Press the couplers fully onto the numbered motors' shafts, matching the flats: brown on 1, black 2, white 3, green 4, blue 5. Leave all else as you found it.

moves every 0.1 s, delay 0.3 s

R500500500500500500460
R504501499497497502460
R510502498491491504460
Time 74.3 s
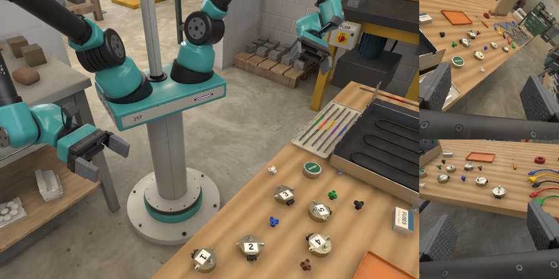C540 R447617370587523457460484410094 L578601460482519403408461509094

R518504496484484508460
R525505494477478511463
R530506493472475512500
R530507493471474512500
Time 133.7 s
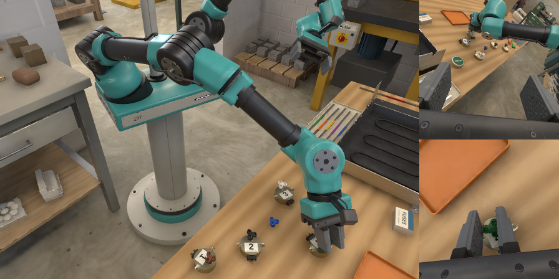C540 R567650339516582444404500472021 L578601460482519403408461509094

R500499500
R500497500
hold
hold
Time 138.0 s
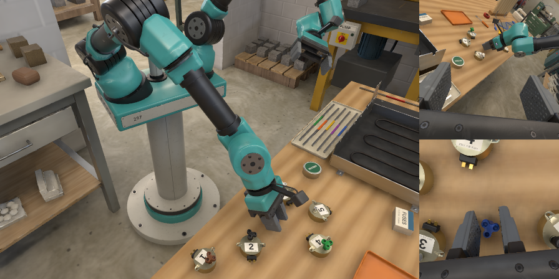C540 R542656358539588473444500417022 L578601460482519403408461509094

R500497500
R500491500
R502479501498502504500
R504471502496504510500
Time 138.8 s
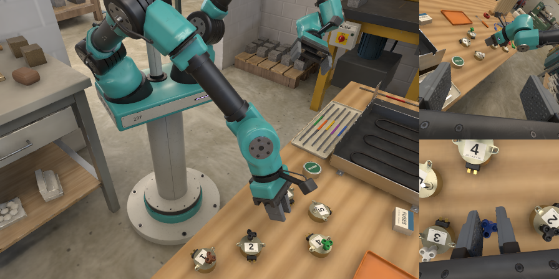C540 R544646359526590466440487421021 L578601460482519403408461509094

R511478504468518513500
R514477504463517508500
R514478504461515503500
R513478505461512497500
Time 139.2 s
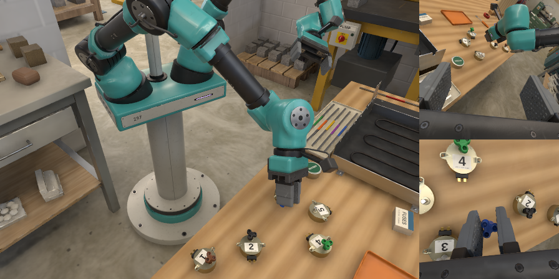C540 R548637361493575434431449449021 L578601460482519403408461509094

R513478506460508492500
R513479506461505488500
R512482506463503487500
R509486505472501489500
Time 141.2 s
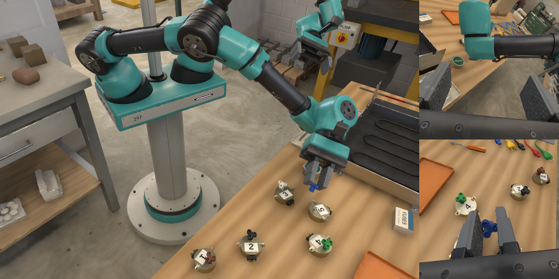C540 R562633366463558427407478529021 L578601460482519403408461509094

R505525503512505487500
R503515502505503494500
hold
hold
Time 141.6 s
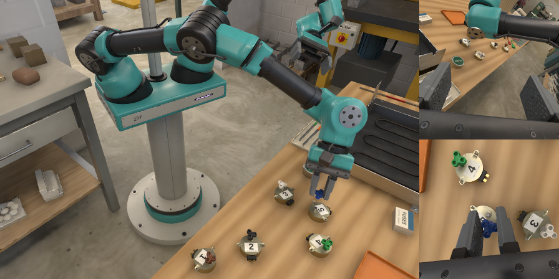C540 R567644368481587455407499538021 L578601460482519403408461509094

hold
hold
R498500496500499500500
R497501493500498500500
R496503492
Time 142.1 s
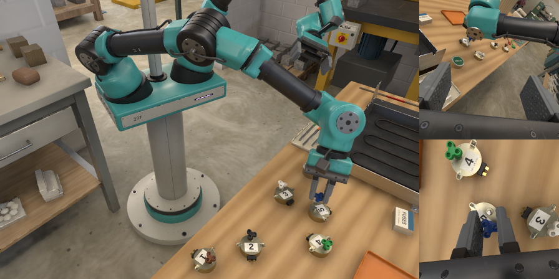C540 R567645368482588456408500539021 L578601460482519403408461509094

R497504493500499500500
R498504495
R500503498
R500503500
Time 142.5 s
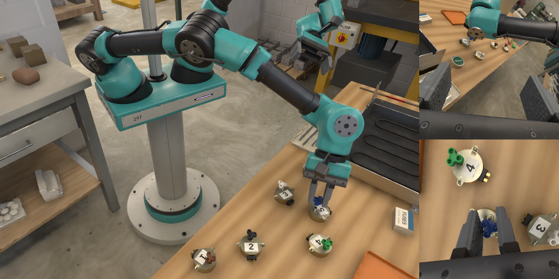C540 R565646365482588456407500537021 L578601460482519403408461509094

R500505500
R500507500
R500509500
R500512500
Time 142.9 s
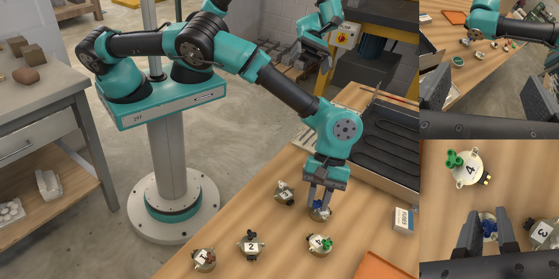C540 R565648364483588455407500536021 L578601460482519403408461509094

R500513500
R500513500
R500508500
R499504500
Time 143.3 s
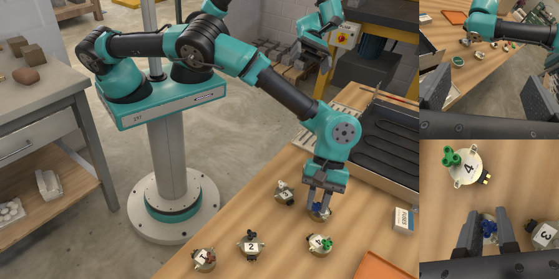C540 R565651364482588455407500537021 L578601460482519403408461509094

R499500500
R500498500
R500497500
hold
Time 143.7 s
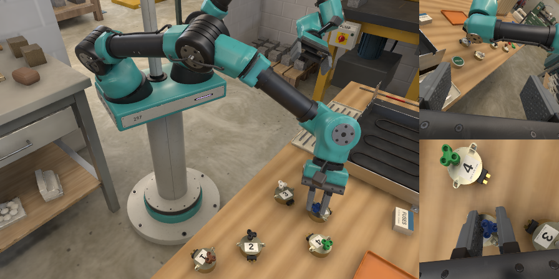C540 R565651364483588455407500536021 L578601460482519403408461509094

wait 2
R500501500
R500502500
R500502500
R500501500500500500515
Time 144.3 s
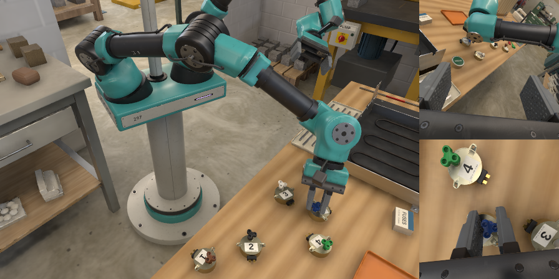C540 R565650364482588456407500536021 L578601460482519403408461509094

R500500500
hold
hold
hold
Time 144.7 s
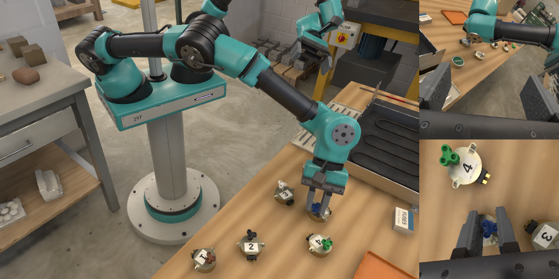C540 R565651364483588455407500536021 L578601460482519403408461509094

hold
R500496500
R500491500500499500530
R498481502499498499500
R494474505498497497500
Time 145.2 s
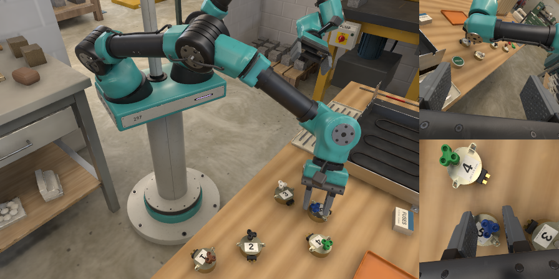C540 R565650364482588456407500536036 L578601460482519403408461509094

R490473509497494493500
R486477513497491489500
R484478515497490487500
R482477519500490483500
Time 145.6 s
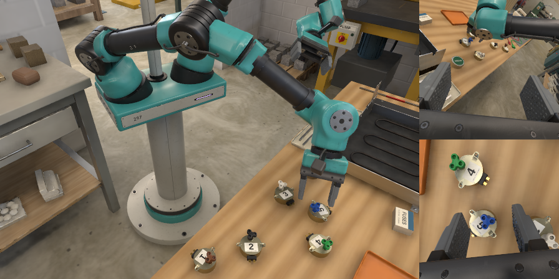C540 R563640366490587452405506531066 L578601460482519403408461509094

R479473523504489477500
R478472523507490475500
R482478520509492480500
R488486514508495487500
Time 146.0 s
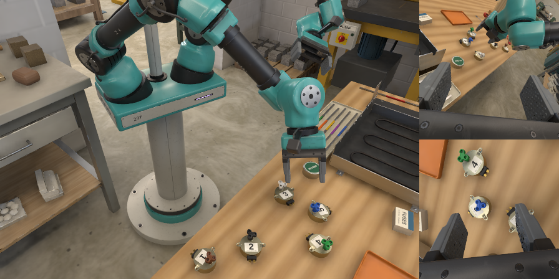C540 R555629375520585452406532516066 L578601460482519403408461510094

R495494506504497494500
R499499501501499498500
hold
hold
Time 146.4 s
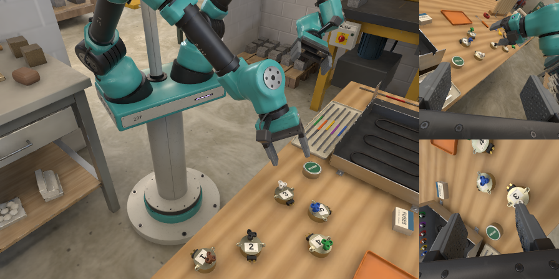C540 R550623381542583462414549512066 L578601460482519403408461509094

hold
hold
hold
hold
